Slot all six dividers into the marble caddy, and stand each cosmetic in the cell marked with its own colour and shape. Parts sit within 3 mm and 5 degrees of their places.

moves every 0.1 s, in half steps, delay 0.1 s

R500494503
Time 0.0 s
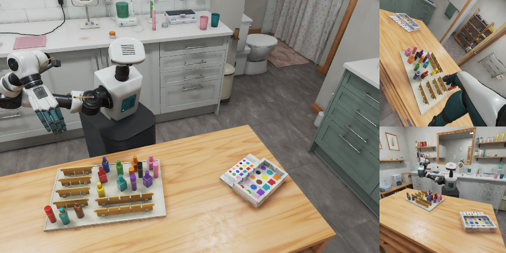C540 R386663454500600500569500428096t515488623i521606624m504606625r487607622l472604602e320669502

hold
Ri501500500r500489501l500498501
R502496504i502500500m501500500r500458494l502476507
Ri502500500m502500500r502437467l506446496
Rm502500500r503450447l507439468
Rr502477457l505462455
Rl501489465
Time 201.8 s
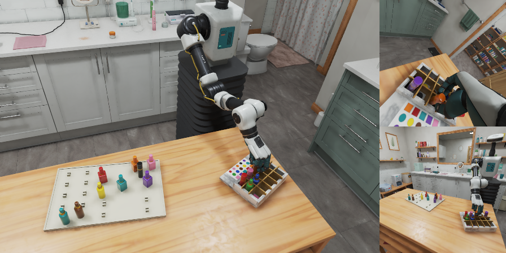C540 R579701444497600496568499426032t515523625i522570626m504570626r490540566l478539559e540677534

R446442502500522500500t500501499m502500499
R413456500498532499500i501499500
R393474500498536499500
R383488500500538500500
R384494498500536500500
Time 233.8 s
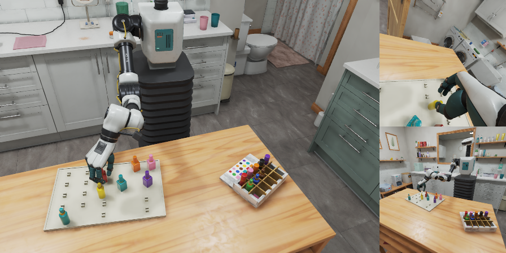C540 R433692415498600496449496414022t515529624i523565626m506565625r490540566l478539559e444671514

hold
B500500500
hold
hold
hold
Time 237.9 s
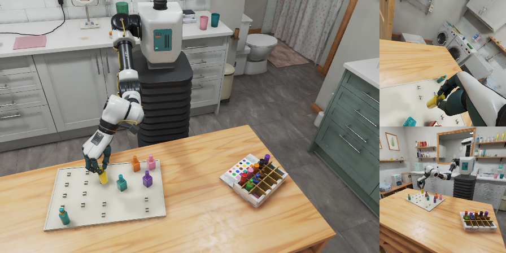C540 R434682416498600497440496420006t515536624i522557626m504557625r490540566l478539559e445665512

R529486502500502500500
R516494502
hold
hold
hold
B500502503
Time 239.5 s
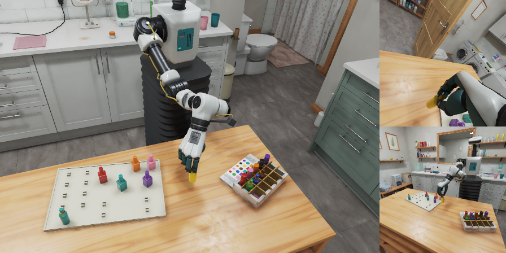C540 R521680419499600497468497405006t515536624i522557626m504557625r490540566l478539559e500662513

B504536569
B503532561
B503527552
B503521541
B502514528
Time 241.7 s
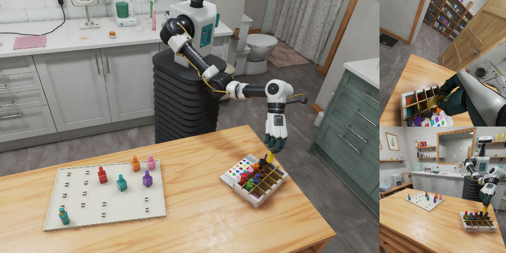C540 R592679445500600496497496400006t515536624i522557626m504557625r490540566l478539559e545662529

R502538507492500497500
R500554503494500498500
R500558503
R500548503497500500500
R499530502
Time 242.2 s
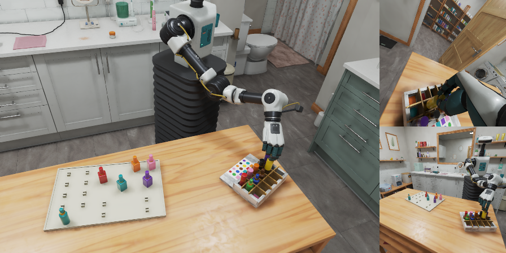C540 R592691445502600492497492400006t515536624i522557626m504557625r490540566l478539559e542669532

R499520504498500499500
hold
hold
hold
R499496502
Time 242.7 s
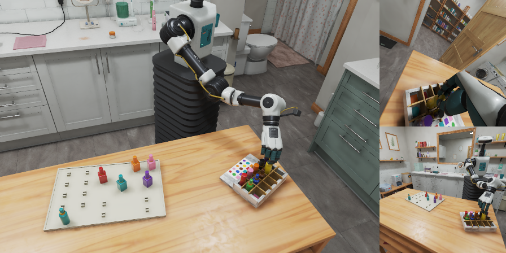C540 R592695445502600491497491400006t515536624i522557626m504557625r490540566l478539559e541671533

hold
hold
R499496502
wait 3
R500506503
R500516503
R499524502
R499524502
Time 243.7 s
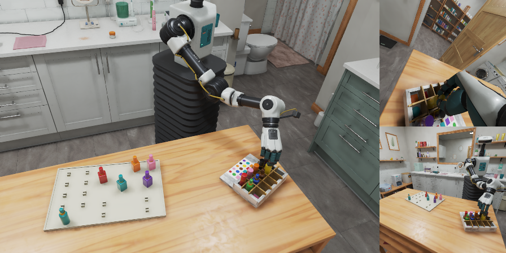C540 R592698445502600491497491400006t515536624i522557626m504557625r490540566l478539559e541671533

R500524503
R499518504
R499512504
R500506503
hold
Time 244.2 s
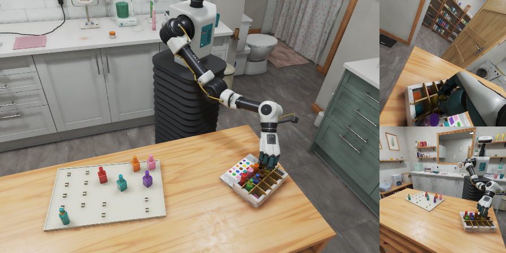C540 R592704445502600491497491400006t515536624i522557626m504557625r490540566l478539559e540673534

hold
Rt499502500i499499498m499500500
Ri499501499
Rt499503500i498500499
Rt500502500i499500500m500499500
Rt500499500i501499501m501499500
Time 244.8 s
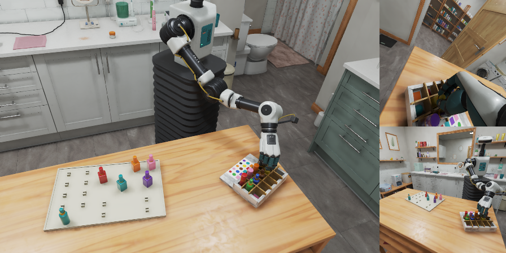C540 R592704445502600491497491400007t514536625i520558625m503558626r490540566l478539559e540673534

Rt501497500i501501501m501501500
Rt500495499i501503500m500504499
R500490503t500492500i500507500m500507500
R500476503499498502500t500493500i501506500m501506500
R487456500500494500500t500496500i502504500m502504500
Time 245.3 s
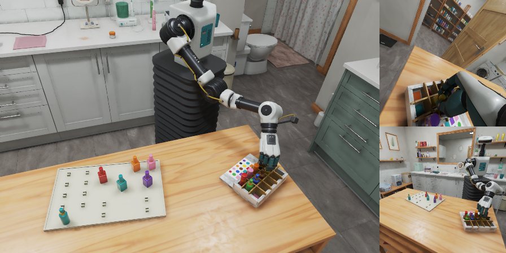C540 R592704445502600491497491400015t514532624i521561626m504562625r490540566l478539559e540673534

R465442496502488501500t500499500m502501500
R434444488502482501500
R408462483503478502500
R393482480503476502500
R390490477503478502500
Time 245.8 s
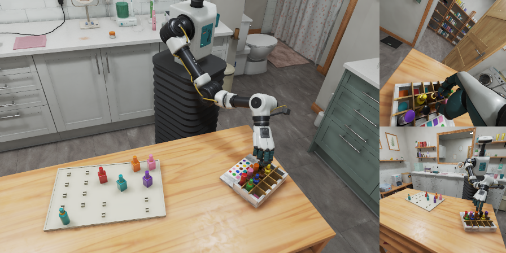C540 R580693443502600492509492401022t515528624i523565626m506565625r490540566l478539559e532677530

R388494479503478502500i501500500
R388496479503478502500
R394496481503478502500
R406496482502480501500
R425494487503484500500
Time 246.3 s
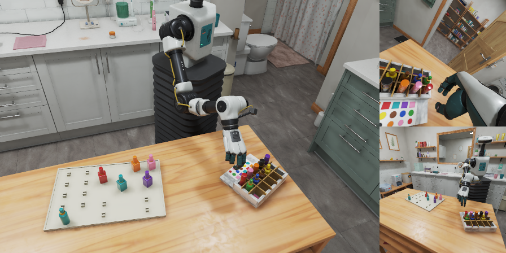C540 R550692436501600495530495405022t515528624i524565626m506565625r490540566l478539559e498683519

R450496493503490500500
R474496498
R492496501
hold
hold
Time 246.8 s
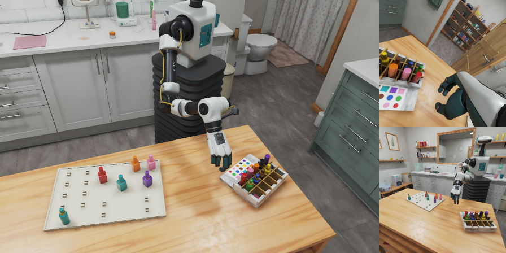C540 R540692434502600497536496407022t515528624i524565626m506565625r490540566l478539559e489682516

hold
B500499499
B499495491
B496487476
B493478460
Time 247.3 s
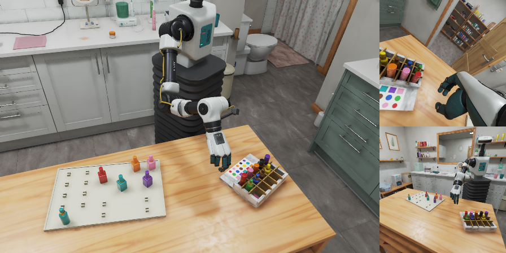C540 R538692433501600497535496406022t515528624i524565626m506565625r490540566l478539559e487681516

B490471446
B488465436
R496498502500498500500 B487463432
B487464434
B488467439
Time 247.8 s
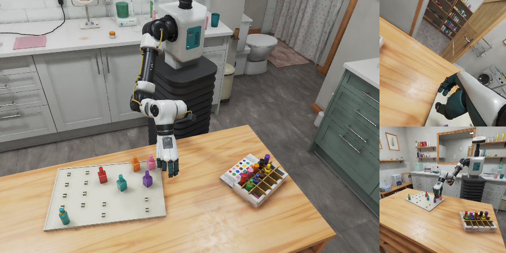C540 R487693425501600497516496401022t515528624i524565626m506565625r490540566l478539559e453681516

B491473450
B494481464
B497491481
hold
hold
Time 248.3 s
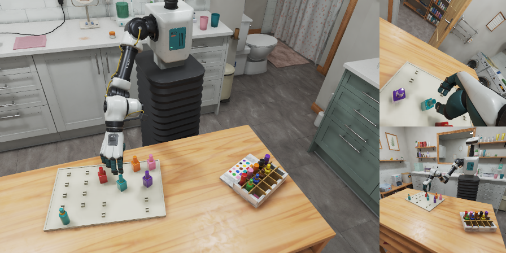C540 R445692427501600496500496400022t515528624i524565626m506565625r490540566l478539559e428682522

hold
hold
hold
hold
hold
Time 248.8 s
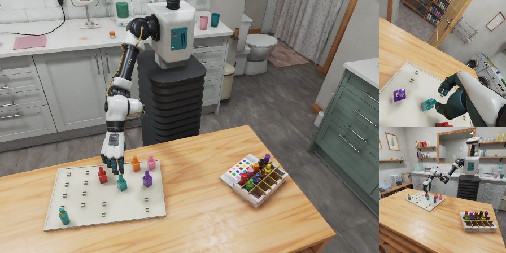C540 R446692426500600497500497400022t515528624i524565626m506565625r490540566l478539559e428681522

hold
hold
hold
hold
hold
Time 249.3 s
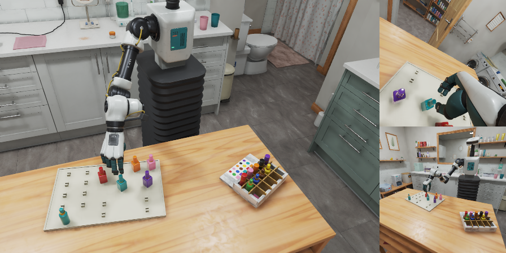C540 R446692426500600496500496400022t515528624i524565626m506565625r490540566l478539559e428681522

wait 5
R502496504
hold
hold
hold
R500506503m500501500
R498516503
R496532505500498500500
